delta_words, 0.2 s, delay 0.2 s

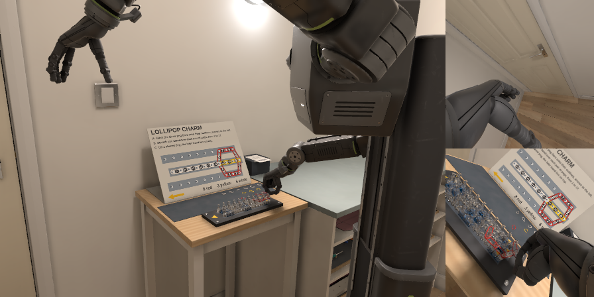R 187 428 1069, 1 100 0, -71 0 71, 0, tips 14 35 91, 16 43 92, 6 37 53, -8 36 47, -18 35 42. L -281 6 635, 0 100 0, 100 0 -8, 81, tips 13 10 103, 18 -89 104, 3 -89 105, -11 -90 102, -24 -88 86. Base. Camera 466, 0 23 97, 100 -1 0

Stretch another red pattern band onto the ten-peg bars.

R left 9 up 1 away 2 open 5t501492499i499510499m499499509r500499506l501498507 L right 1 tipaway 0 B500500500
